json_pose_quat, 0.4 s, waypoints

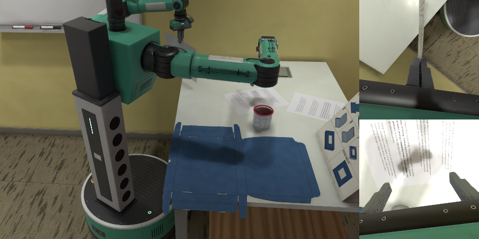R 558 -490 129, 1 0 -100, 84 -55 1, 110. L 524 1 250, -1 1 -100, -88 48 1, 2. Base. Camera -950 -1055 1030, 65 48 -59, 58 -82 -2
{"right": {"position": [0.558, -0.490, 0.129], "rotation": [0.003, 0.879, 0.476, 0.002], "gripper": 0.110}, "left": {"position": [0.524, 0.001, 0.250], "rotation": [0.001, 0.511, -0.860, -0.005], "gripper": 0.002}, "base": [0.000, 0.000, 0.000]}

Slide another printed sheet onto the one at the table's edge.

{"left": {"position": [0.535, 0.041, 0.250], "rotation": [0.002, 0.276, -0.961, -0.006], "gripper": 0.000}}
